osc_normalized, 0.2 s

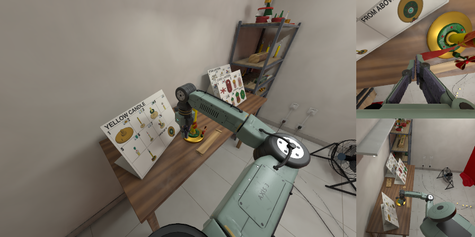R 713 -33 888, 2 1 -100, 54 -84 0, 2. Base. Camera 243 0 1340, 81 0 -59, 0 -100 0

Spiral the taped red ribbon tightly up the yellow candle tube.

[-0.043, -0.019, -0.247, -0.001, 0.012, 0.083, 0.91, 0.000, 0.000, 0.000]
